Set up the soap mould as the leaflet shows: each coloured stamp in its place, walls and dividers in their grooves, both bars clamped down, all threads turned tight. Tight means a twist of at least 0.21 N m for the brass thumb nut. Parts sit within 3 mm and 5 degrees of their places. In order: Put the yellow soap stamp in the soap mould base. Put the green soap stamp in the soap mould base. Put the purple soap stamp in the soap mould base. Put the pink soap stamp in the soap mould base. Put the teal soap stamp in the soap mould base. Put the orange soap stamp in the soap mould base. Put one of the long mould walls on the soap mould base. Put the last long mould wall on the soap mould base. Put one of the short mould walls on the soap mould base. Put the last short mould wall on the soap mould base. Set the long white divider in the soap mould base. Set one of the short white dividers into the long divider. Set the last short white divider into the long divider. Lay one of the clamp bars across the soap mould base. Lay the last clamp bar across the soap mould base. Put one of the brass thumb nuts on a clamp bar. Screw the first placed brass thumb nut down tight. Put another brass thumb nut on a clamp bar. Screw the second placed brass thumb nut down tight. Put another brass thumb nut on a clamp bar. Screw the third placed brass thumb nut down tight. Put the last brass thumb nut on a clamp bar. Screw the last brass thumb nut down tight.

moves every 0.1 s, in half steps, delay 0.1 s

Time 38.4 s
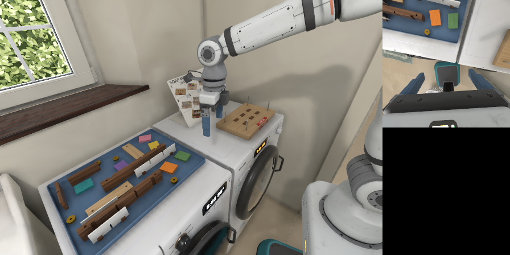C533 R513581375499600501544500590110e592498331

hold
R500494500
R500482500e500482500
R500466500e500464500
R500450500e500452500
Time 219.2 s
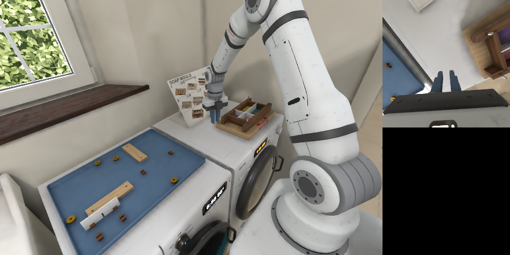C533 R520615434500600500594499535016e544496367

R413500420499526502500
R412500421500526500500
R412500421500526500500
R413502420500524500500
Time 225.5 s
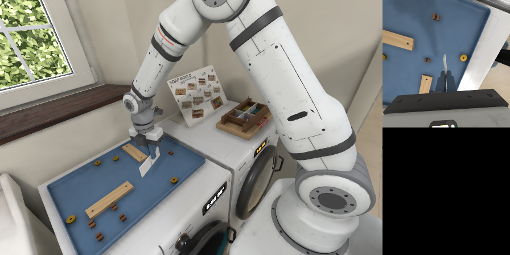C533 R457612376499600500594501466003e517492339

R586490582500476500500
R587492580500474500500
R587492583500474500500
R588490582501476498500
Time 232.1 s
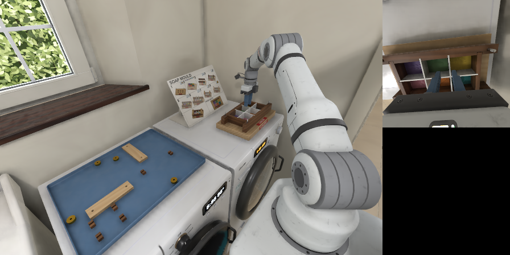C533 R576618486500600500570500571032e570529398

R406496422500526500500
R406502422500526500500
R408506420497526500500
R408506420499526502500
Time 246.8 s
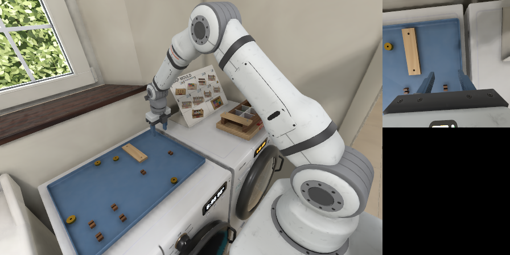C533 R449620428483597516568500573058e513509364

R391514466505498507500
R394514469505500507500
R399518470505500507500
R418526475503500505500
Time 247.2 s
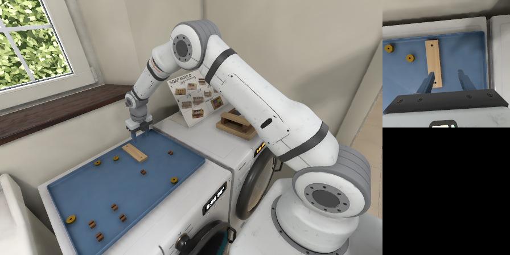C533 R427623421479596519568500574058e502516361

R441536481502500504500
R469542490
R490540497502500501500
R500526500
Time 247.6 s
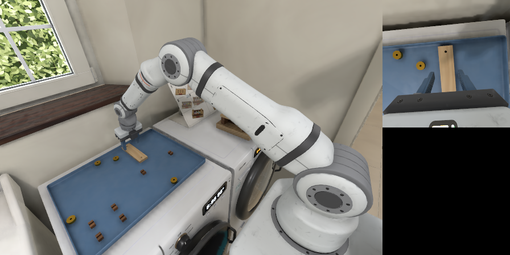C533 R416631418478595520568500574058e494525360

hold
hold
hold
hold
R502510501
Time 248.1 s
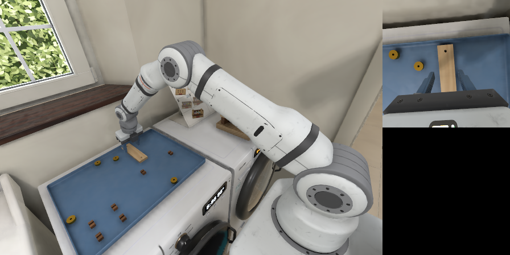C533 R417633418477595521568500574058e493527360

R504522501
R504530501
R502528501
R500526500
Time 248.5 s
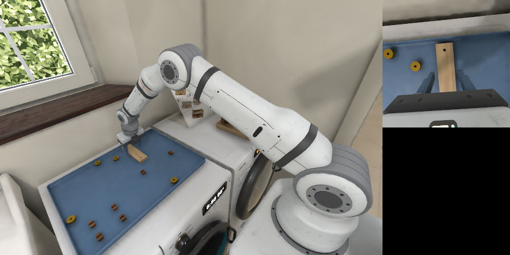C533 R417637418477595521568500574058e493528361

R500520500
R500512500
hold
hold
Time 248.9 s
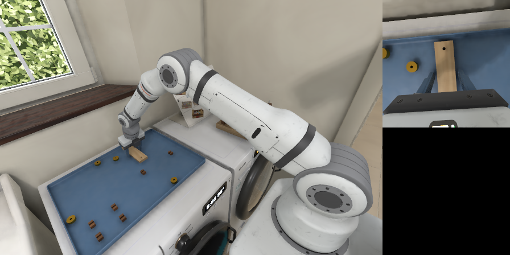C533 R417641418477595521568500574058e492531362

R501500498500500500460
R501500498500500500460
R500500500500500500460
R500498500500500500460
R500500500500500500460
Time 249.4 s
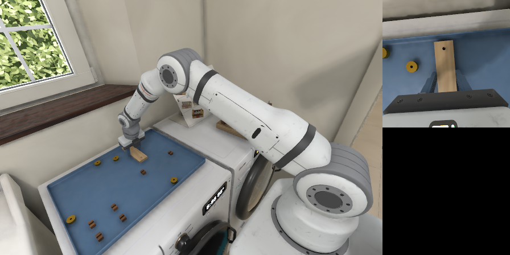C533 R417641418477595521568500574046e491531362

R500500500500500500490
R500498500500500500490
R500498500500500500490
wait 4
R501480498
R504460501
R513442506
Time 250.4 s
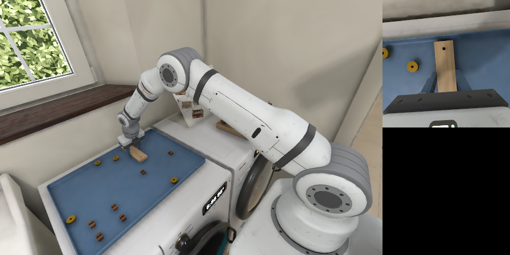C533 R417639418477595521568500574045e492530361

R526438513
R552446524
R575458537
R596472547
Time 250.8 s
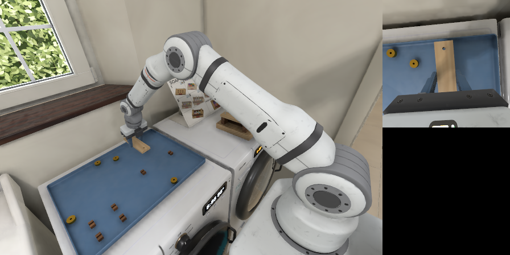C533 R424628422477595521568500574045e497522361

R603480550
R608486551
R608486551
R607486553
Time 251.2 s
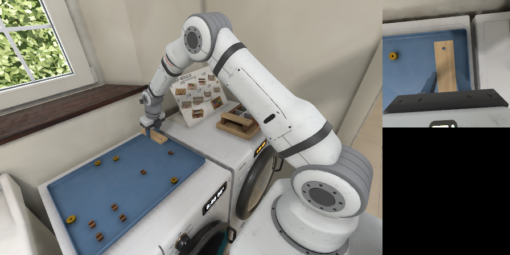C533 R445624432477595521568500574045e509513365

R607486553
R607486553
R608486551
R606486550
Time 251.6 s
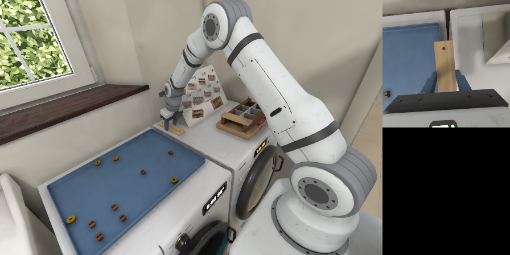C533 R467621442477595521568500574045e520508370

R606486550
R607486553
R607486553
R607486553
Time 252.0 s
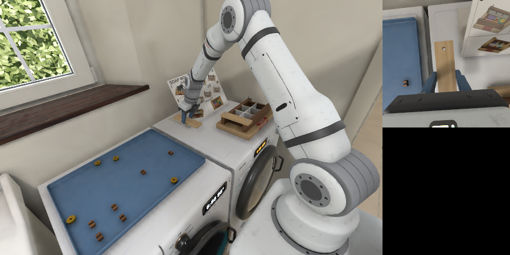C533 R489619453477595521568500574045e532506374

R605486551
R607486553500502500500
R607488553
R607488553
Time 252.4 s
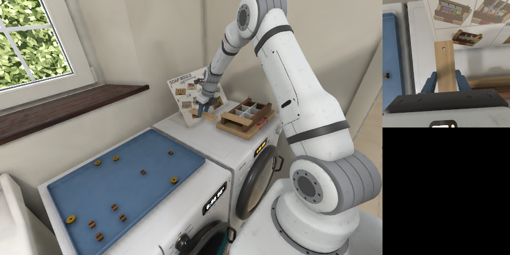C533 R510616463477595521568500573045e543505378

R605486551500500500500
R606486550
R607486553
R607488553
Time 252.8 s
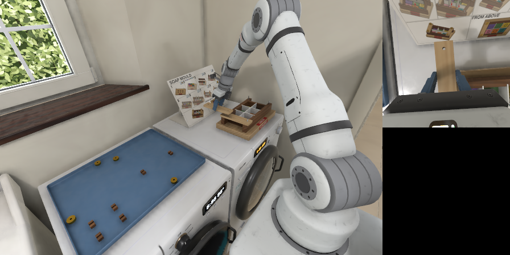C533 R532613473477595521568500573045e554507383

R607486553
R607486553
R607486553
R607488553
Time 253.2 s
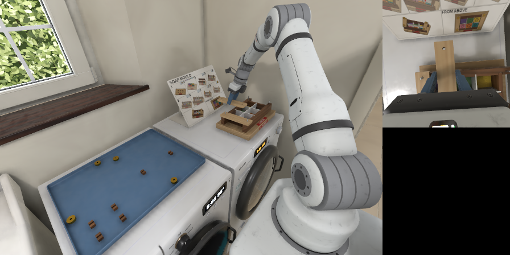C533 R554611484477595521568500573045e565513388

R607488553
R607486553502500501500
R607486553
R605488551
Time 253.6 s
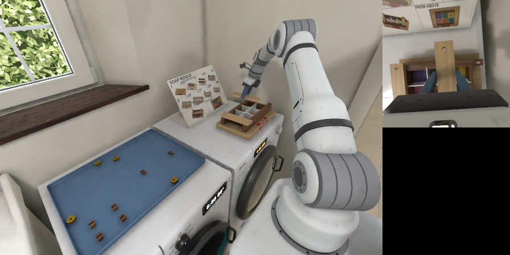C533 R576608494477595521568500573045e575522394

R601494550
R586508543
R566522533
R536534519
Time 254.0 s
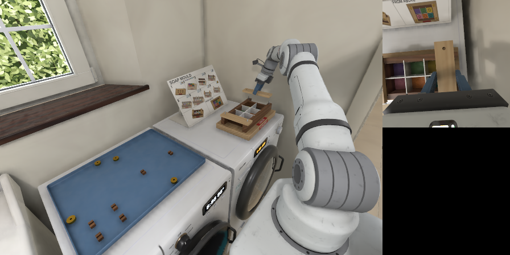C533 R595608503477595521568501573045e586539401

R512538507
R499526502
hold
hold
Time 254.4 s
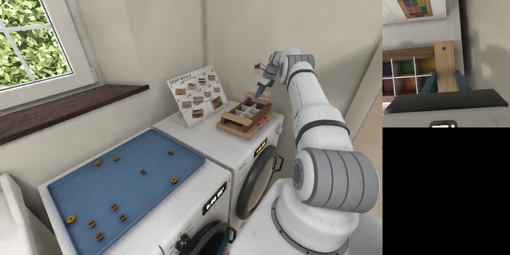C533 R598614505477595521568500573045e588548403

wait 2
R501504496
R503508493
R502512494
R501510498
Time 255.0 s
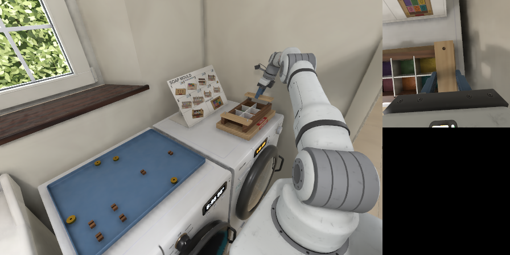C533 R598615504477595521568500573045e588547403

R500512500
R500512500
hold
hold
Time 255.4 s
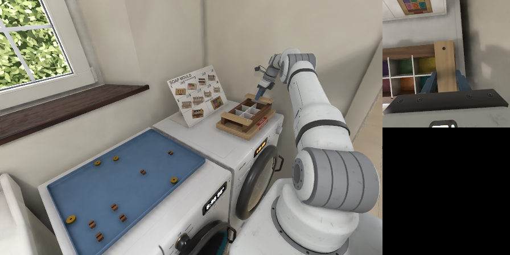C533 R598618504477595521568500573045e588547403

hold
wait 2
R500510500
R500522500
R500526500
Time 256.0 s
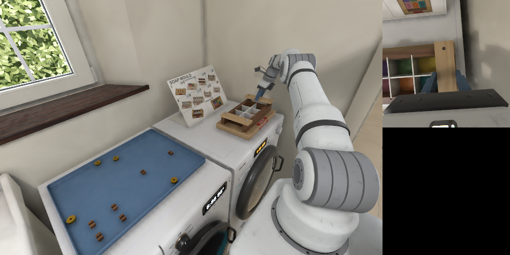C533 R598619504477595521568500573045e588547403

R500518500
R501508498
hold
hold
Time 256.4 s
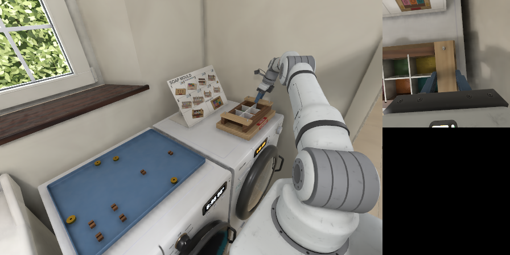C533 R598622504477595521568500573045e589549403

R500506500499500502510
R500506500499500502509
hold
R500500500500500500500
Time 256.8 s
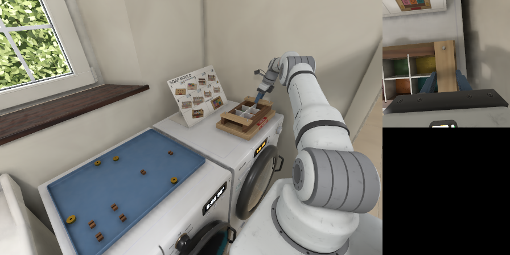C533 R598623504477595521568500573052e589550403

hold
hold
hold
R500478500
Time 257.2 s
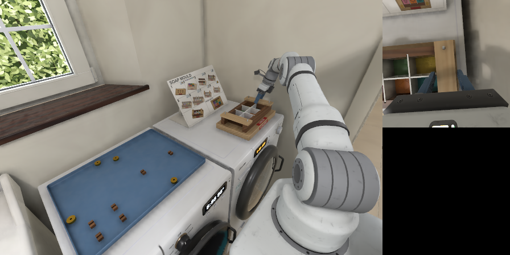C533 R598623504477595521568500573054e589549403

R497456497500500500486
R480434489
R458432479
R428450468
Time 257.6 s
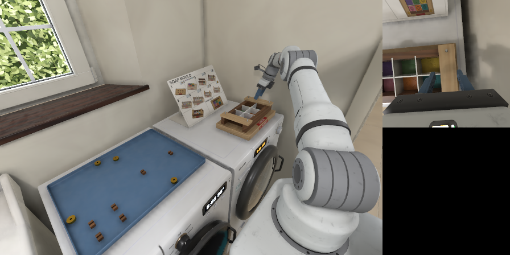C533 R596614503477595521568500573048e588544402

R406478455
R393498447
R392502446
R392506446
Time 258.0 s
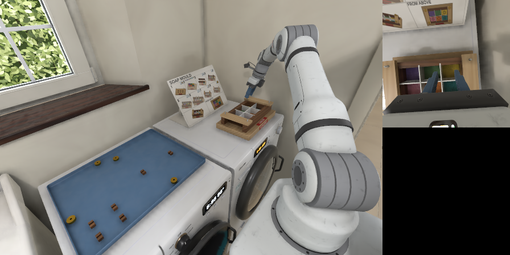C533 R577609494477595521568500573040e579526396

R391508448
R391508448
R393506447
R393506447
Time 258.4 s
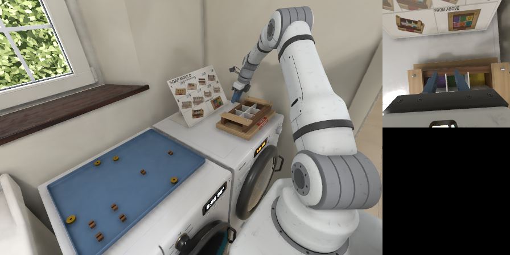C533 R554611484477595521568500573040e567514389

R392506449502500501500
R391508448
R393508447
R393506447
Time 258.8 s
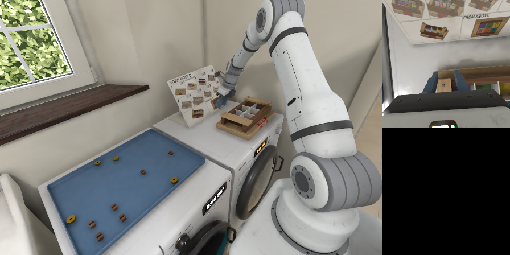C533 R532613473477595522568500573040e557508383

R392508449
R391506448
R391508448
R392508449
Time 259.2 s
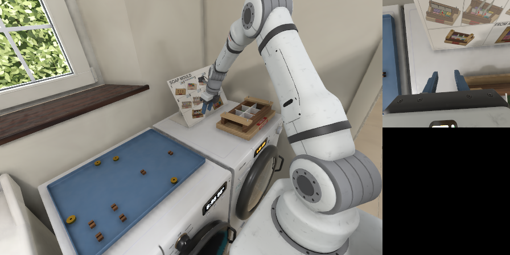C533 R510614463477595522568500573040e546505378

R392508449
R392506449
R392506449
R393508447
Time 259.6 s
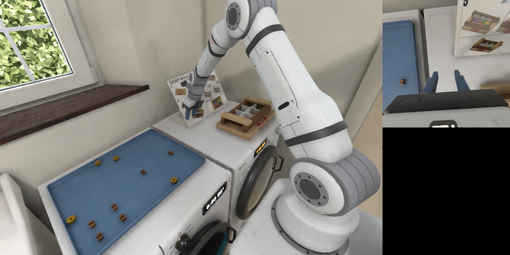C533 R488616453476595522568500573040e535504374

R392508449502500501500
R391508448
R391508448
R392508449
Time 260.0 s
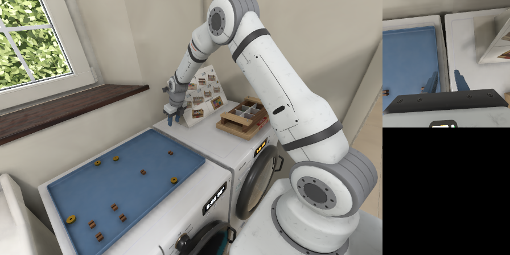C533 R466618443476594523568500573040e524506369

R392506449
R392506449
R392506449
R392508449
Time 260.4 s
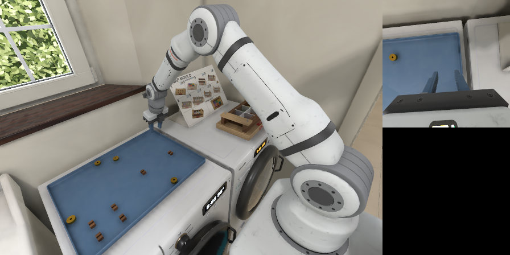C533 R444619432476594523568500573040e512510365

R392508449
R391508448502500501500
R391508448
R391508448
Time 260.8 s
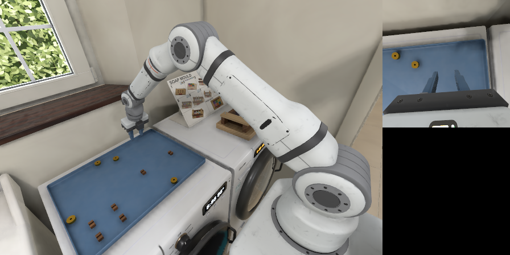C533 R421621422476594523568500573040e501517360

R392508449
R392508449500500503500
R392508449
R392508449
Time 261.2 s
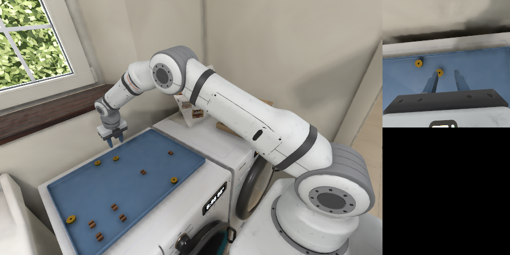C533 R399622411475594523569500573040e489528355

R397512453
R413522461
R437534470
R466540485
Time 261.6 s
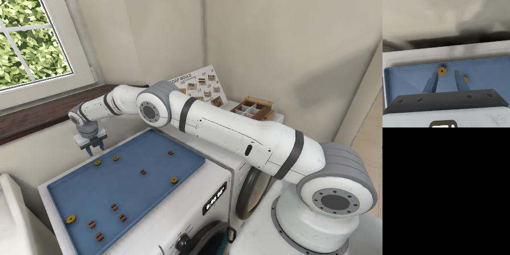C533 R380626403475594523569500573040e478547351

R487542494
R497528500
R500510500
hold
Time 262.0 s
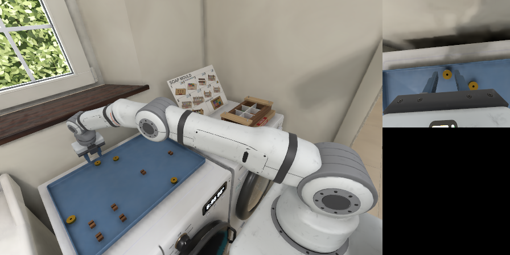C533 R377633401475594523568500573040e475558350

hold
hold
R502512501498498499500
R503522503
R503532503500498497500
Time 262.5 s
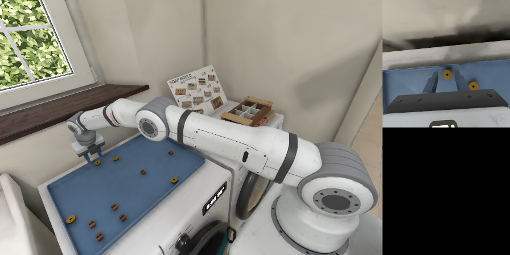C533 R377633401475594523568501573040e475558350

R502530501
R501528498
R500520500
R501512498
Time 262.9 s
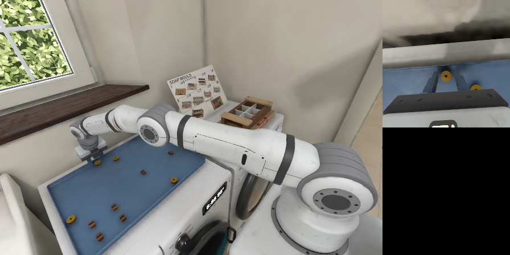C533 R378639402476594522567500574040e474563351

hold
hold
R500498500500500500460
hold
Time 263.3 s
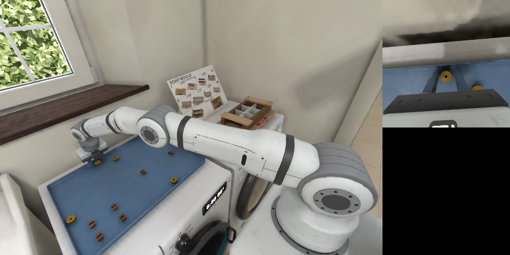C533 R378641402476594522567500574040e474564351

hold
hold
hold
R500500500
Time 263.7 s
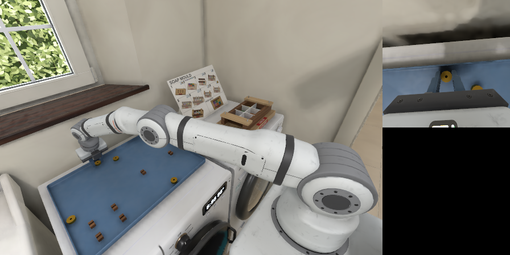C533 R378641402476594522567500574027e474564351

hold
hold
R500480500
R502460501
R512440504499496502500
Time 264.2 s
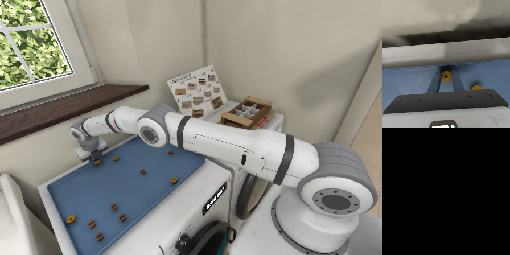C533 R378639402476594522567500574026e474564350

R527436509499492502500
R552440521500486500500
R576452530498478499500
R595466538498472499500
